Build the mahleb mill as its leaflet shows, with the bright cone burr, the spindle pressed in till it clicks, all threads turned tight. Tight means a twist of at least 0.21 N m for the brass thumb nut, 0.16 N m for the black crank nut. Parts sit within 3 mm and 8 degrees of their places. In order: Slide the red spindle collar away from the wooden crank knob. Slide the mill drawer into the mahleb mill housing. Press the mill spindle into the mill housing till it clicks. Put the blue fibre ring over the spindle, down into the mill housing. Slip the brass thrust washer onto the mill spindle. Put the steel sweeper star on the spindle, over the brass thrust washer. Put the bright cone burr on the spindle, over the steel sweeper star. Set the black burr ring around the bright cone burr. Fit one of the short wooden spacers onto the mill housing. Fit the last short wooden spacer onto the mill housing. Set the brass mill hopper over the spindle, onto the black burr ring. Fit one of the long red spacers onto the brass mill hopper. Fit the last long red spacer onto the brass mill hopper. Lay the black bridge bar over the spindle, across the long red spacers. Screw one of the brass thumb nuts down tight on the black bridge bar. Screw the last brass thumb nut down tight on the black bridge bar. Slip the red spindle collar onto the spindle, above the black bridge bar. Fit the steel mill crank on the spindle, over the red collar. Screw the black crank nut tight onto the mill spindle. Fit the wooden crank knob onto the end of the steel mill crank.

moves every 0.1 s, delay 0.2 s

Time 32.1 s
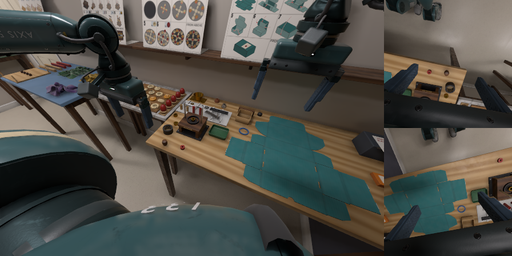C543 R553545320501600500410501544110e596501260 L453565328501600500410500544110e386506292 E526544

hold
E500490
E500465
E500434
E500412
E500410
E500430
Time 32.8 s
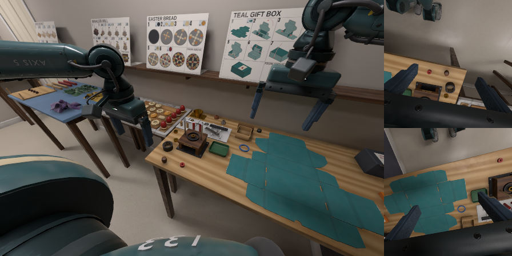C531 R553549318501600500410501544110e596506258 L453569326501600500410500544110e386511290 E526531

hold
hold
hold
hold
hold
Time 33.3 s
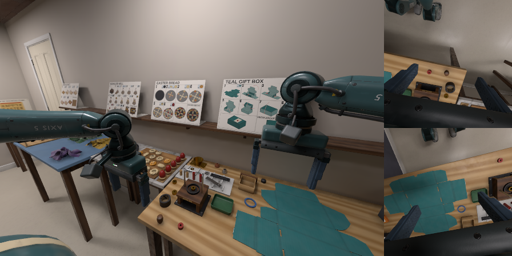C517 R553555317501600500410501544110e596512257 L453575325501600500410500544110e386516290 E526517

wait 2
B502499500
B507495500
B514488500
B522482499
B529477499
B535473499
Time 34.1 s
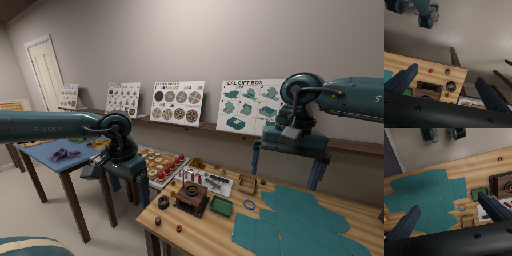C517 R553555317501600500410501544110e598512258 L453575325501600500410501544110e389516291 E526517

B539469499
B542466499
B545464499
B546464499
B545464499
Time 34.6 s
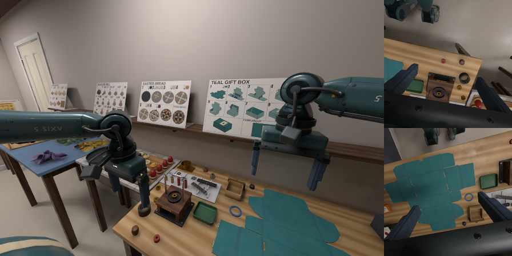C517 R553555317501600500410501544110e599512258 L453575325501600500410501544110e389516291 E526517

B543466499
B539469499
B535472499
B530476499
B524481500
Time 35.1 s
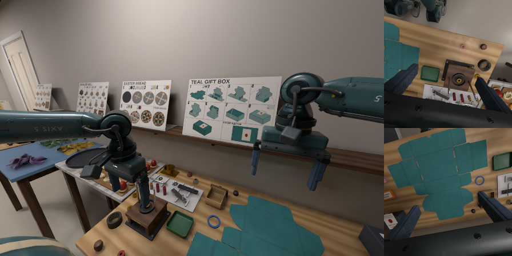C517 R553555317500600500410500544110e598512258 L453575325500600500410500544110e388516290 E526517

B516487500
B508494500
hold
hold
hold
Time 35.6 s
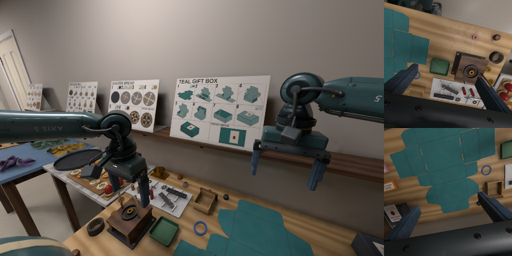C517 R553555317500600500410500544110e596512257 L453575325500600500410500544110e386516289 E526517

hold
hold
hold
hold
E506509
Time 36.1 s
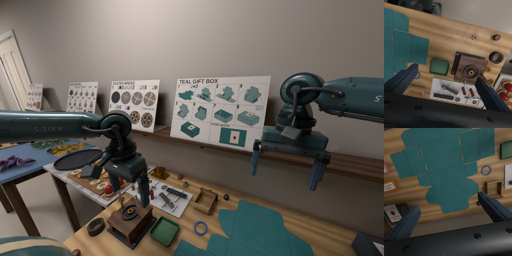C517 R553555317501600500410501544110e596512257 L453575325501600500410500544110e387516290 E526517

E521533
E541564
E556588
E559593
E548575
hold
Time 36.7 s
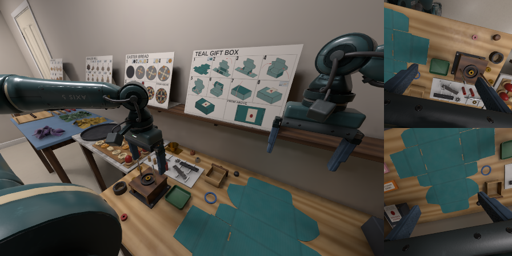C532 R568549308501600500419501559110e600506241 L470569332501600500419500559110e399510308 E536532

hold
hold
hold
hold
hold
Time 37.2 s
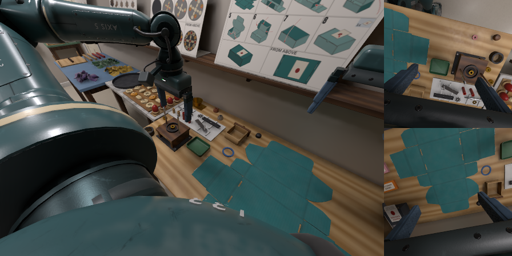C544 R578544300501600500427501569110e601501230 L484565337501600500427500569110e410506323 E544544

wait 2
L502501499499499499500
L505502498498497498500e500508505
L508504496497495497500e500515509
L511506495496493496500e500520512
L513506493495490494500e500526513
L514506492493487493500e498533513
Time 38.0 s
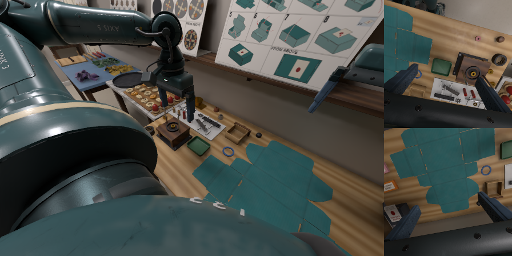C544 R578544300501600500427501569110e601501230 L487566336504600497424505565110e410511326 E544544

L513507492491483492500e496540511
L511507494490479492500e495545508
L509506496488476491500e494549504
L504506498486472491500
L498507502485468492500e487551487
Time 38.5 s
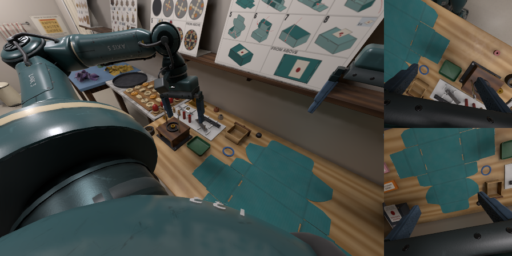C544 R578544300501600500427501569110e601501230 L493569332520597485410524536110e408532331 E544544

L492507505484465494500e485548480
L484508508483462496500e484545473
L478509510482460497500e481540465
L471510511482459499500e481533460
L464511511483459501500e481526456
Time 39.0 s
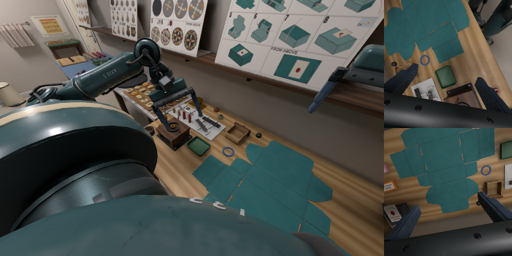C544 R578544300501600500427501569110e601501230 L489573334544587479413536467110e400558319 E544544

L461511509484460502500e482520454
L458511507485462503500e484513454
L458509505487465504500e487507457
L460508502489468505500e489502461
L465506500491473505500e491499466
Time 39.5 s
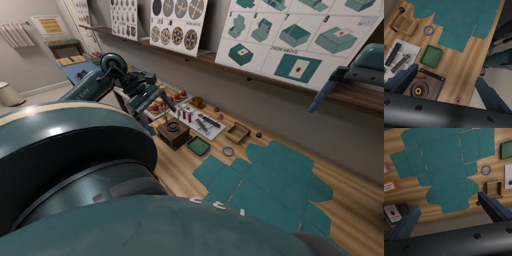C544 R578544300501600500427500569110e601501230 L468579339554583491461515409110e391567294 E544544

L471504499493479504500e494498473
L478502499495485503500e496497481
L486501499497490502500e497498487
L494501499
hold
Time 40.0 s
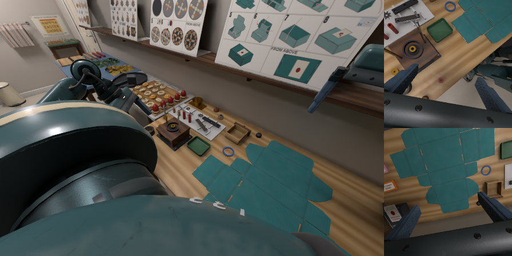C544 R578544300501600500427501569110e601501230 L452581339550586501501500400110e388567281 E544544

hold
L498512501500500500460e505513497
L495527501500500500460e508521490
L492540502500500500460e509521483
L490548502501500500460e514526480
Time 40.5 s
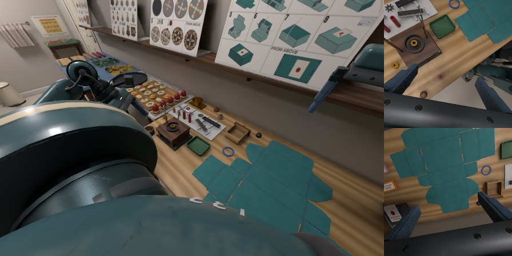C544 R578544300501600500427501569110e601501230 L450585339550587502503500400106e390571279 E544544

L491552502501500500460e514525480
L492550502500500500460e511517483
L492541502500500500462
L494529501
L497515501
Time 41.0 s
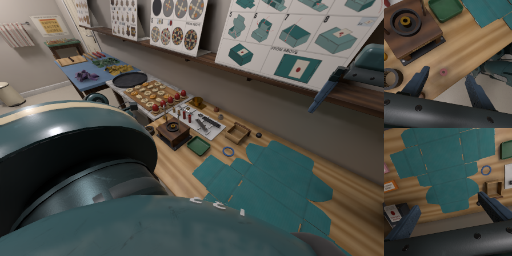C544 R578544300501600500427501569110e601501230 L445611339550586501503500400061e395582269 E544544

hold
L499500500
hold
L500501500
L502509501
